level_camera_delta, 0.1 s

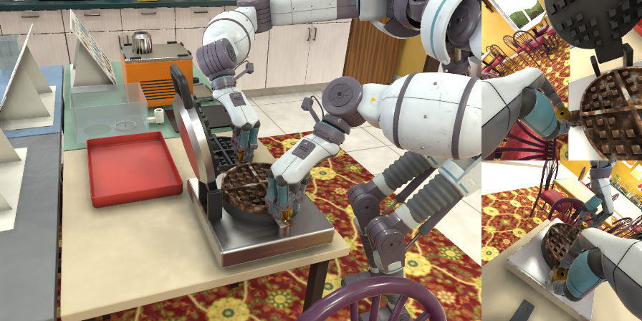R 24 519 948, 1 100 0, 47 0 -88, 12, tips 22 34 153, 23 78 155, 9 55 79. L 116 516 701, -1 100 1, 76 0 65, 12, tips 20 -35 153, 23 -80 154, 9 -56 79. Camera 640, 2 50 87, 100 -4 0

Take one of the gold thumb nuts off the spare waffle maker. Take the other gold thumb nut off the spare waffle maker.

R499499500501463499488t500512497i502486496m500500500 L500500501499464498488t504488497i502512497m500500499
